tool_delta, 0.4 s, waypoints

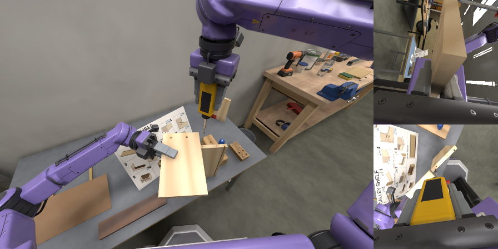R 59 226 292, 1 100 1, 86 0 -51, 46. L -44 388 215, 91 0 -42, 0 -100 0, 19. Base. Camera 761, 0 74 67, 100 0 0

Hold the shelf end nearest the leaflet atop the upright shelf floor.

R500500499500500500490 L529479554500500500481 B500500500
